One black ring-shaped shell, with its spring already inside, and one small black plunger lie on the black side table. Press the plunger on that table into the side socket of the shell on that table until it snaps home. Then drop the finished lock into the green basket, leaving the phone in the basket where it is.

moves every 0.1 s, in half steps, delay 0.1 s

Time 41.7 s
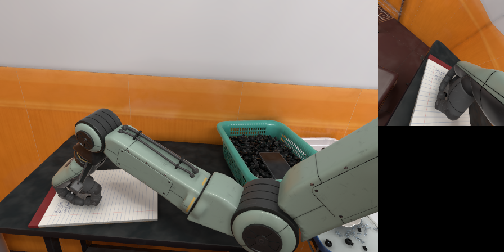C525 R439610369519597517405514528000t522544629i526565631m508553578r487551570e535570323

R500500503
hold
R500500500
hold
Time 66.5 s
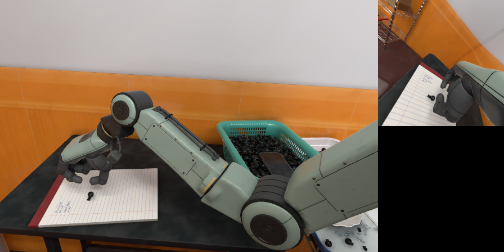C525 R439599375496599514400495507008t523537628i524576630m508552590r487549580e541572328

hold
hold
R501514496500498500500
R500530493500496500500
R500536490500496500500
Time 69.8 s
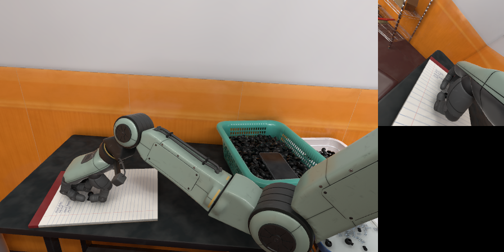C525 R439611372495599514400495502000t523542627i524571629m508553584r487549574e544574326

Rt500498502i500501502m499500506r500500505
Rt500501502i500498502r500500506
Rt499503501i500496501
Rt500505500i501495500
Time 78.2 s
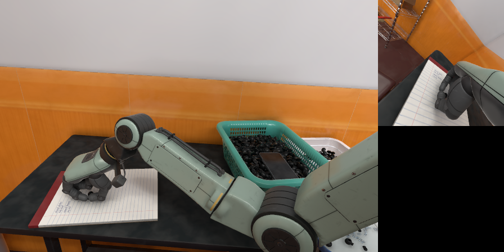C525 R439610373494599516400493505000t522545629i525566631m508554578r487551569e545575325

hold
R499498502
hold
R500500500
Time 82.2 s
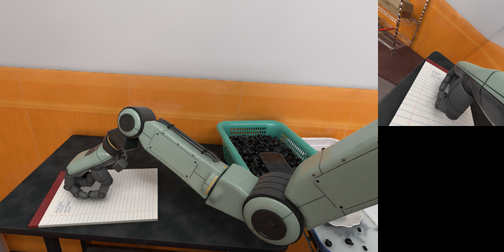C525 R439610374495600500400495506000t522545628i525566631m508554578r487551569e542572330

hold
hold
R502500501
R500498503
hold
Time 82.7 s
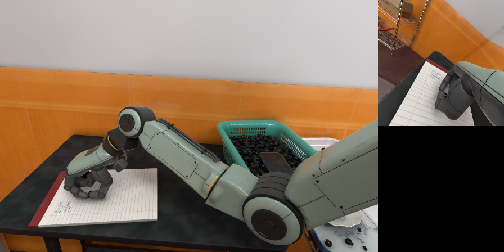C525 R439610374495600500400495506000t522545628i525566631m508554578r487551569e542572331

hold
R500500503
hold
hold
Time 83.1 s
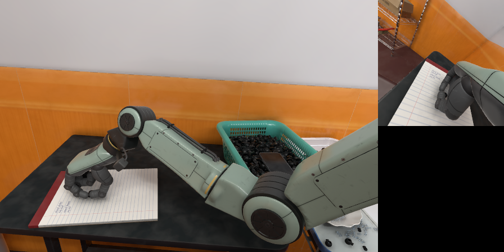C525 R439610374495600500400495506000t522545628i525566631m508554578r487551569e542572331

hold
hold
hold
hold
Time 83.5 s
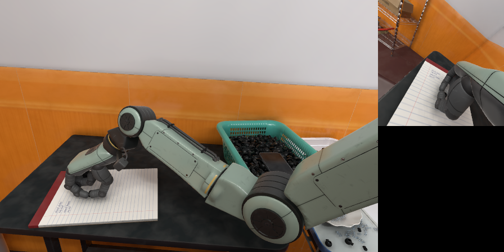C525 R439610374495600500400495506000t522545628i525566631m508554578r487551569e542572331

hold
hold
hold
hold
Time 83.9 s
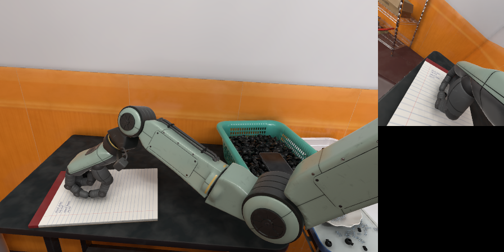C525 R439610374495600500400495506000t522545628i525566631m508554578r487551569e542572331

R501500498507500500500
R500502497516500499500
R500502497520500497500
R500502497522500497500
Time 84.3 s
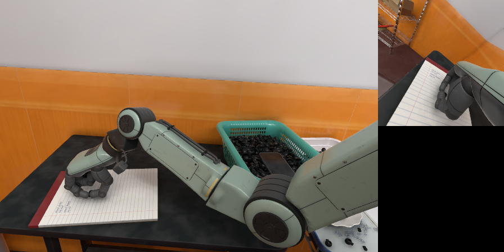C525 R439610374496600508400495505000t522545628i525566631m508554578r487551569e543573328

R500500500517500498500
hold
R500500500503500500500
hold
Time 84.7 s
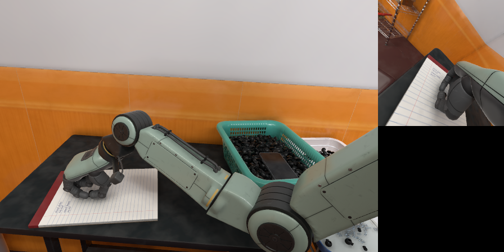C525 R439610375497598517400496505000t522545628i525566631m508554578r487551569e543574326

hold
hold
hold
hold
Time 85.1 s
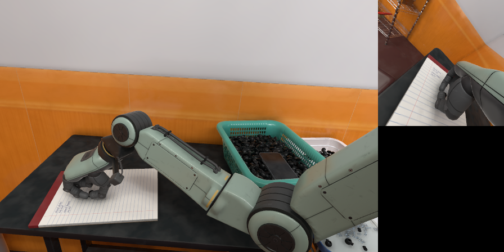C525 R439610375497598518400496505000t522545628i525566631m508554578r487551569e543574326

hold
hold
hold
hold
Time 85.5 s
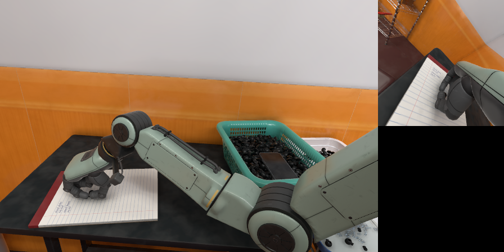C525 R439610375497598518400496505000t522545628i525566631m508554578r487551569e543574326

hold
hold
hold
hold
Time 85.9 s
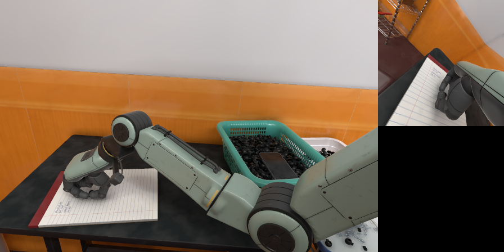C525 R439610375497598518400496505000t522545628i525566631m508554578r487551569e543574326

hold
hold
Rt500502499i500497498
Rt500501500i500499500
Rt500499500i500501500
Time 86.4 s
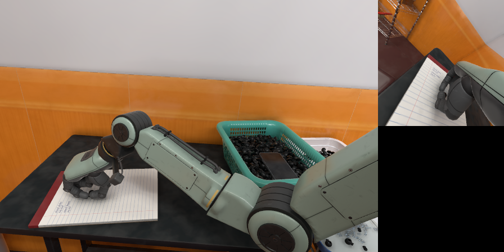C525 R439610375497598518400496505000t522545628i525566631m508554578r487551569e543574326

hold
Rt500498500i500502500
Rt500495500i499505500m500500502r500499504
Rt500492500i499508499m500500507r500499506
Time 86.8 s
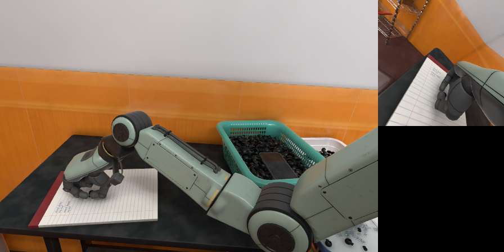C525 R439610375497598518400496505000t522544628i525568631m508554578r487551569e543574326

Rt500494500m500500507r500499507
Rt500498501r500499506
Rm500500503r500499504
Rr500499503
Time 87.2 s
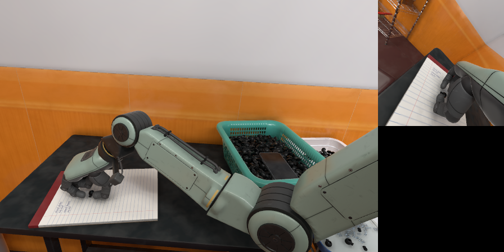C525 R439610375497598518400496505008t522537629i524575630m508554585r487549577e543574326

Rm500500502
Rt500500499m500500502
hold
Rm500499502
R500498500t501496500i500503500
R500492500t500493501i499506500
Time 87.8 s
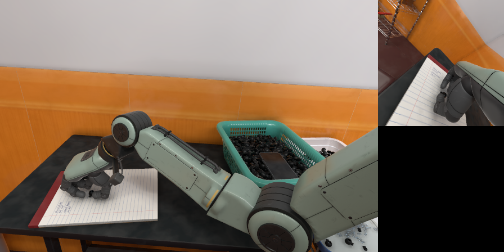C525 R439610375497598518400496505008t522537628i524576630m508552590r487548580e543574326

R500486500499510502500t500494501i499506500
R502484501496528505500t500497500
R503486500492544507500
R503486500493554510500
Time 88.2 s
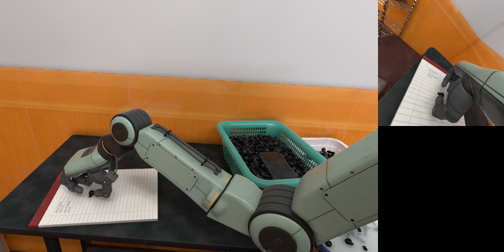C525 R439607375497599515403494525017t522531629i523582630m508552590r487548580e544575324

R502486501493558510500
R503488502493558510500
R506488505493558510500
R509490505493558510500
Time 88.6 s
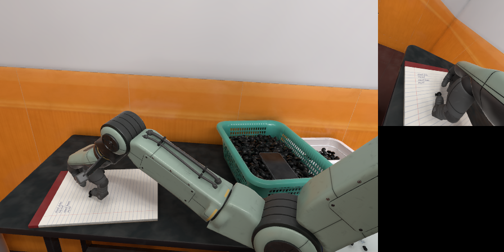C525 R440605375496599511421490560017t522531629i523582630m508552590r487548580e544576321

R509492505492558507500
R511496506492558507500
R512500507493558510500
R514504505493558510500
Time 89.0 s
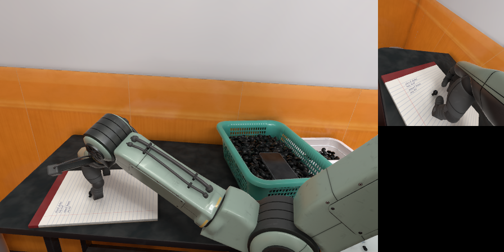C525 R442603376491599507461490592017t522531629i523582630m508552590r487548580e540575318

R512504504492552507500
R508504503495540504500
R505504504496526502500
R502502501499512502500
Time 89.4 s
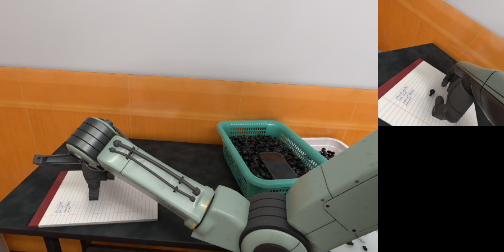C525 R444604377489599505492494599017t522531629i523582630m508552590r487548580e536572317

hold
hold
hold
hold
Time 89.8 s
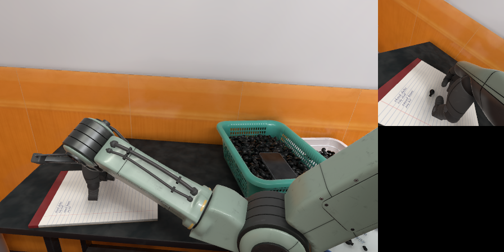C525 R444604377489599506493494600017t522531629i523582630m508552590r487548580e536572317

hold
hold
hold
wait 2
R490508500500502500500
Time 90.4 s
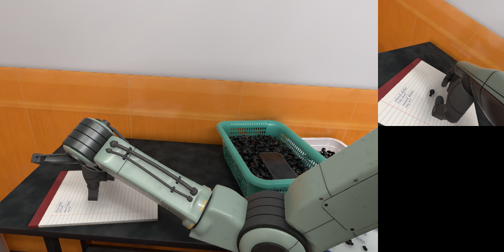C525 R444604377489599506493494600017t522531629i523582630m508552590r487548580e536572317

R478516499500504500500
R478524499498504499500
R484526498500504500500
R494522498500504500500
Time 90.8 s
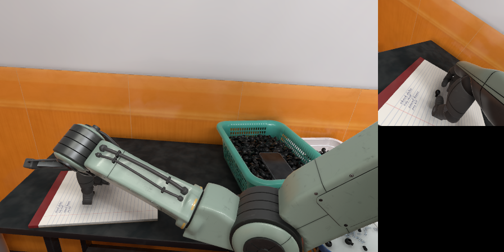C525 R440610377489599505496494600017t522531629i523582630m508552590r487548580e532570317

R498512499
hold
R500502500
hold
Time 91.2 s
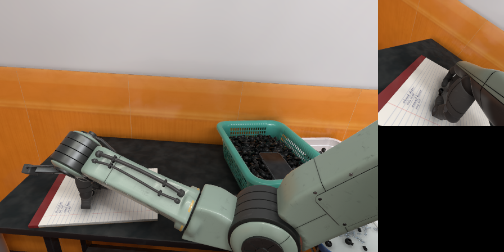C525 R440611377490599505497494600017t522531629i523582630m508552590r487548580e532569317

hold
hold
hold
hold
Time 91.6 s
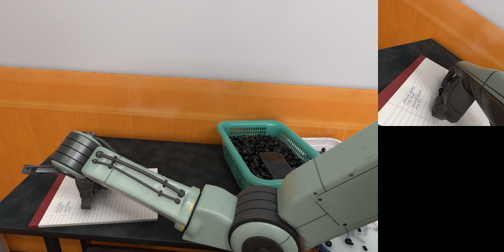C525 R440611377490599505497494600017t522531629i523582630m508552590r487548580e532569317

hold
Rt500499500
hold
hold
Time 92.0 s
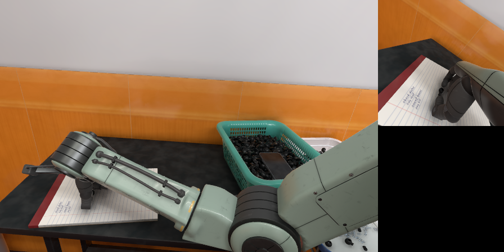C525 R440611377490599505497494600017t522531628i523582630m508552590r487548580e532569317

hold
hold
hold
hold
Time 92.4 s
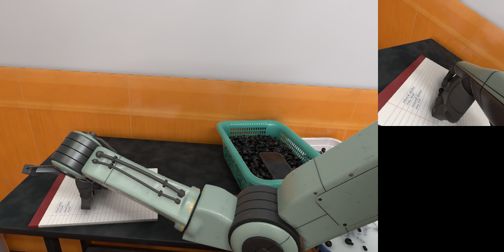C525 R440611377490599505497494600017t522531628i523582630m508552590r487548580e532569317

hold
Rt500501500
hold
hold
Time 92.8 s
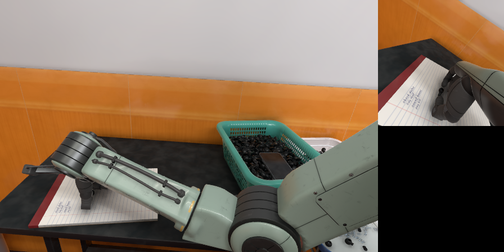C525 R440611377490599505497494600017t522531628i523582630m508552590r487548580e532569317

hold
Rt500501500i500499500
Rt500504500i501495500
Rt500504500
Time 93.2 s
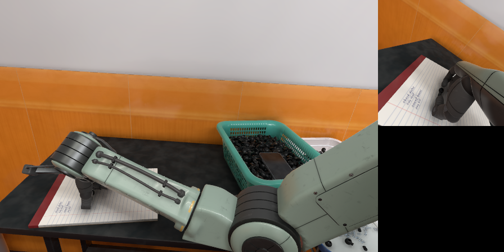C525 R440611377490599505497494600015t522533628i523580630m508552590r487548580e532569317

Ri501495500
Rt500502500i500495500
Rt500502500i500495500
Rt500499500i499500500
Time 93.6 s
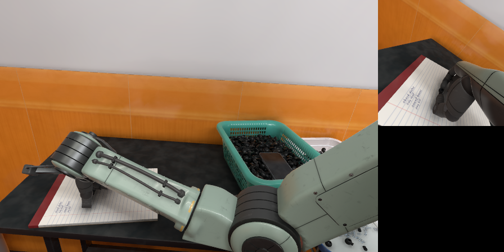C525 R440611377490599505497494600009t522536629i524575631m508552590r487548580e532569317

Rt500500499i500499499m500500499r500500499
R500500500t501503498i501496497m500500496r500500497
Rt501507497i502492496r500500496
Rt500507498i501492498m500500496r500500496
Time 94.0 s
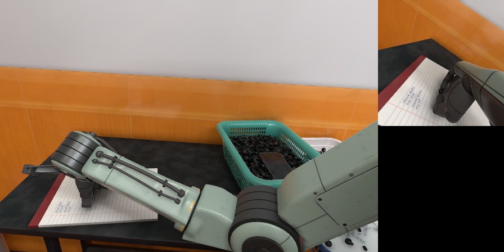C525 R440611377490599505497494600005t523537627i525571628m508552586r487548577e532569317

Rt500506498m500500496r500500496
Rt501507498m500500496r500500497
Rt501509497i501494498m500500496r500501497
Rt501509497i501493498m500500496r500501497
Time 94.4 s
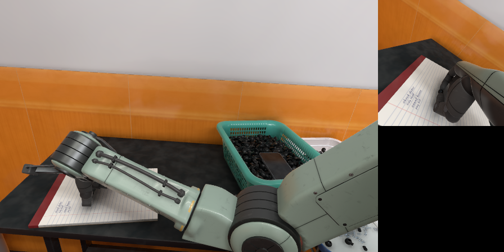C525 R440611377489599505497494600003t523539628i525569629m508552581r487548572e532569317

Rm500500496r500501497
Ri501493497m500500497r500501497
Rt501508497m500501498
hold
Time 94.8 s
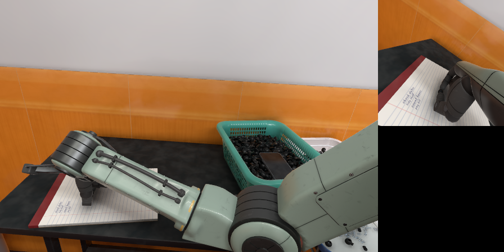C525 R440611377489599505497494600002t523540628i525569630m508553577r487550569e532569317

Rm500501499r500502499
hold
R500502500
R500494500e500492500
R500478500e500476500
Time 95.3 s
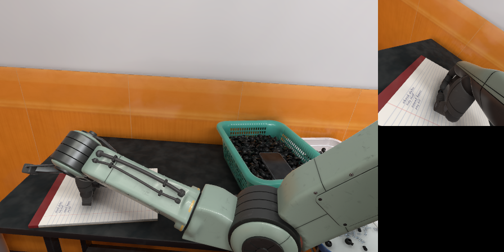C525 R440611377489599505497494600002t523540628i525569630m508554576r487552568e532569317

R500460500e500462500
R500452500e500458500
R500456500e500460500
R500466500e501462498
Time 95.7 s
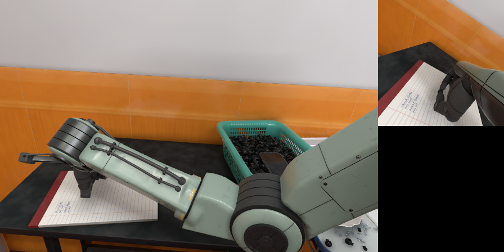C525 R440602377489599505497494600002t523540628i525569630m508554576r487552568e532560317

R500482500e501474498
hold
hold
hold
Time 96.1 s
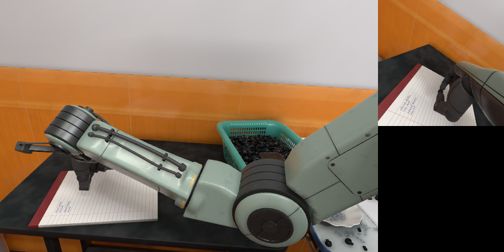C525 R440599377490599505497494600002t523540628i525569630m508554576r487552568e532557317

hold
hold
hold
hold
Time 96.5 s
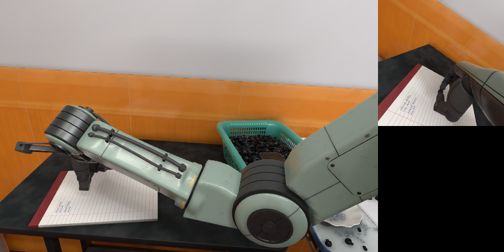C525 R440599377490599505497494600002t523540628i525569630m508554576r487552568e532557317

R515474507
R533446513501500498500
R551434519
R565434524500500497500
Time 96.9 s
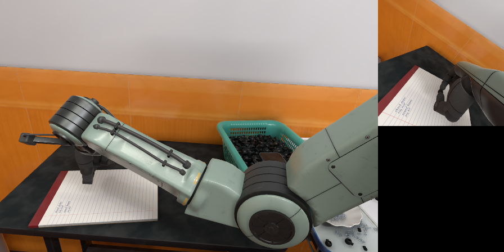C525 R445591379490599506497494600002t523540628i525569630m508554576r487552568e535559318

R574436529
R580444531499502494500
R583450533
R586456533
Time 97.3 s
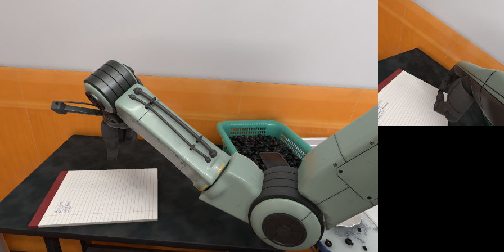C525 R461577385491599506497494600002t523540628i524569630m508554576r487552568e542562321

R587462534501500496500
R590468537
R592472538498500496500
R593476536498500496500
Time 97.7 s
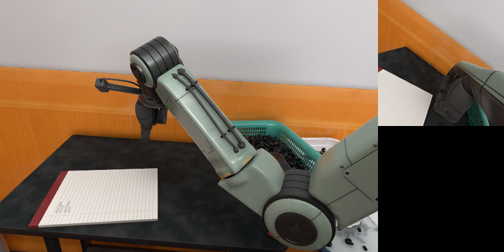C525 R481569393493600506497494600002t523540628i524569630m508554576r487552568e550566324

R593480536501500496500
R593484536501502496500
R595488538501502496500
R595492538
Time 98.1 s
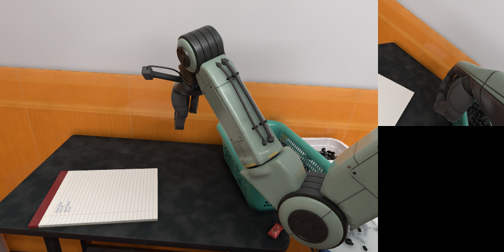C525 R502565401495600506497494600002t523540628i524569630m508554576r487552568e559568326

R595496538500500497500
R596500536499500494500
R593506536
R593512536
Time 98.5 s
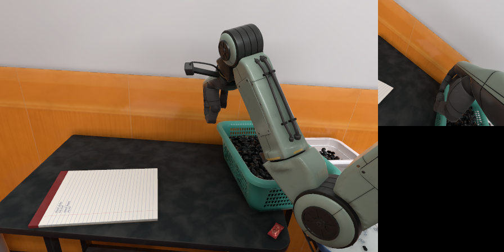C525 R521564408497600506496494600002t523540628i524569630m508554576r487552568e566570328

R593518536500502497500
R590524537501502496500
R587536534
R582544531
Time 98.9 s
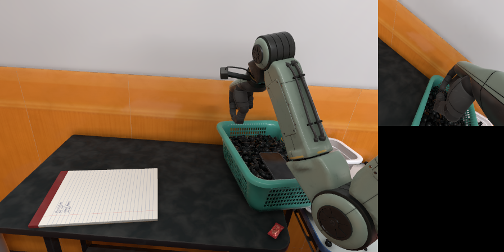C525 R544569417499600506497494600002t523540628i524569630m508554576r487552568e578572327

R574558529501500498500
R562568525
R539562515
R520548507
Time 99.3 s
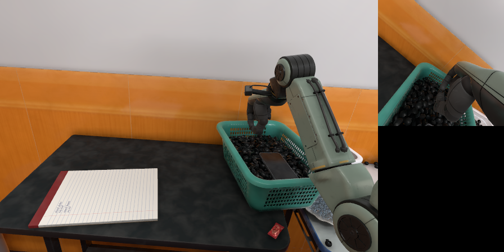C525 R559582423499600505497495600002t523540628i524569630m508554576r487552568e585575320

R508524503
R501508498
hold
hold
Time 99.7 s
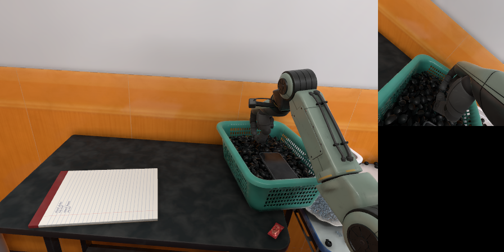C525 R561587423500600506497494600002t523540628i524569630m508554576r487552568e585575318

hold
hold
hold
hold
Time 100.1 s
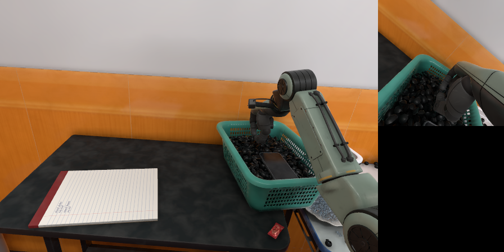C525 R561587423500600506497494600002t523540628i524569630m508554576r487552568e585575318

hold
hold
hold
hold
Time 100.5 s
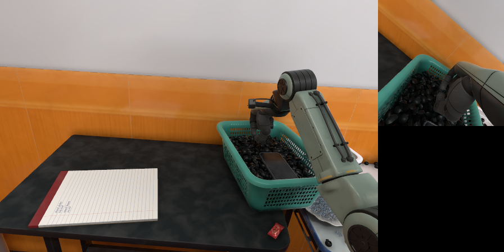C525 R561587423500600506497494600002t523540628i524569630m508554576r487552568e585575318

Ri501494498
Rt500503499i500497499
Rt500499500i500500499
Ri500501499
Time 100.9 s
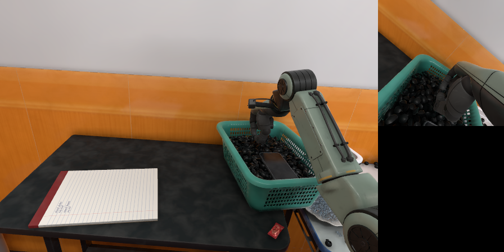C525 R561587423500600506497494600002t523540629i524569630m508554576r487552568e585575318

Rt500499500
Ri500501500
Rt500498499i499502500
Rt500494501i499508500m500499503r500499502
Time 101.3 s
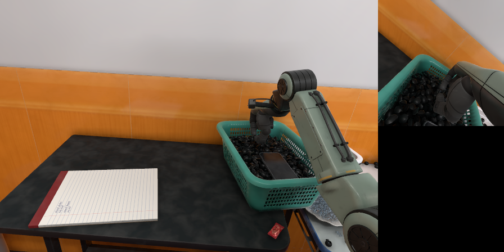C525 R561587423500600506497494600005t522538629i524571630m508554576r487552568e585575318

Rt500491501i499510500m500499507r500498506
Rt500495500i499507501m500498509r500499506
Rt500499499m500500507r500499507
Rm500500506r500499506
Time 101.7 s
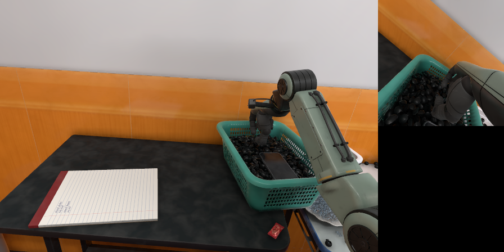C525 R561587423500600506497494600016t522531629i523580630m508552583r487550573e585575318

Rt500501500r500498505
hold
hold
hold
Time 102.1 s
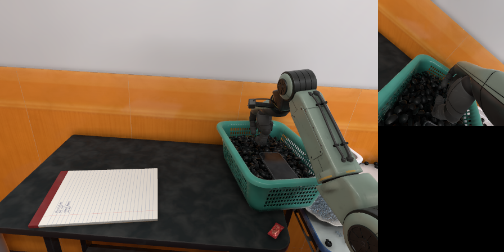C525 R561587423500600506497494600015t522532629i523580631m508552589r487548579e585575318

hold
hold
R501478498
R502456494
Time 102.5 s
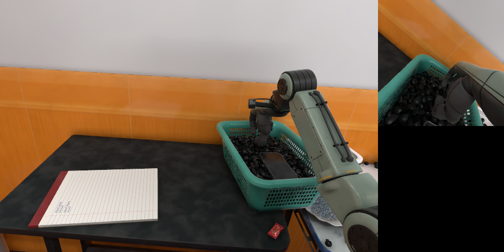C525 R561586423500600506497494600015t522532629i523580631m508552589r487548580e585575319

R503436490
R504426485
R504420485
R503422487
